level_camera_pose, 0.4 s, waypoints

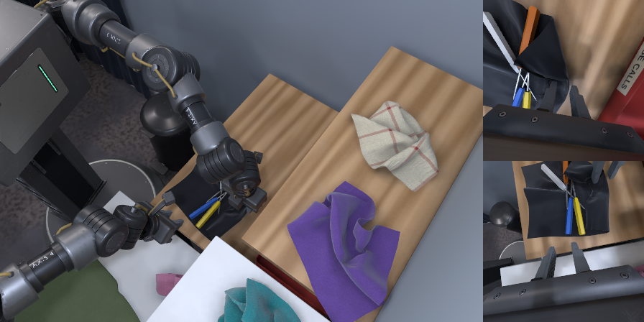R -205 977 349, 30 87 39, 80 0 -61, 30. L -19 1008 397, 0 100 0, 79 0 -61, 26. Base. Camera 1842, -2 88 47, 100 3 0
R449744337530587539580500439030 L495752349500600500579500439026 B500500500

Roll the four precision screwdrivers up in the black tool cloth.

L495745354500600499579500439029 B500500501
